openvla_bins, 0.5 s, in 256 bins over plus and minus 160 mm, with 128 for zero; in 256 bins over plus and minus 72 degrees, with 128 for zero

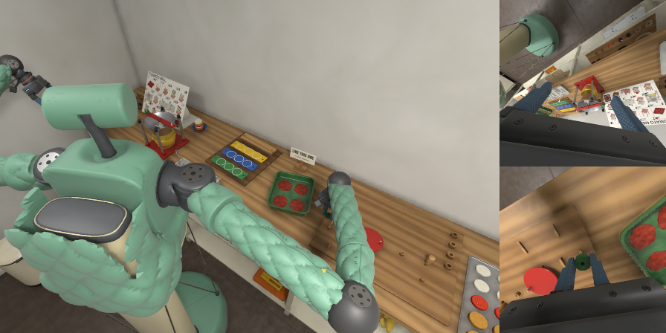R 344 211 1155, 1 72 70, -67 -51 54, 27. L -965 -319 1305, 43 61 66, -12 -69 71, 110. Base. Camera 1098, -1 -71 -70

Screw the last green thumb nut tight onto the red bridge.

63 68 162 128 115 115 1 128 128 128 128 128 128 255 128 128 128
